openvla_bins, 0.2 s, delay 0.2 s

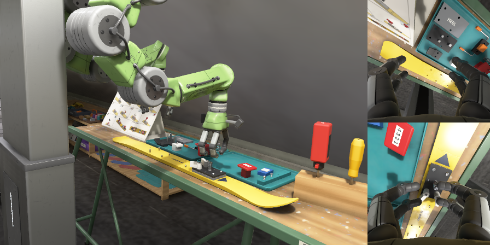R 98 109 1060, -6 98 21, -48 16 -86, 30, tips 18 -23 131, 18 23 131, -18 23 131, -18 -22 131. L -115 -49 1397, -4 98 20, 94 10 -31, 94, tips 18 55 147, 18 -55 147, -18 -55 147, -18 55 147. Base. Camera 1249, 4 -98 -20

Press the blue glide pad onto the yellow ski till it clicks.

165 127 139 131 139 136 62 128 128 128 128 128 128 128 128 128 128 128 128 128 128 128 128 128 128 191 128 128 128 128 128 128 128 128 128 128 128 128 128 128 128
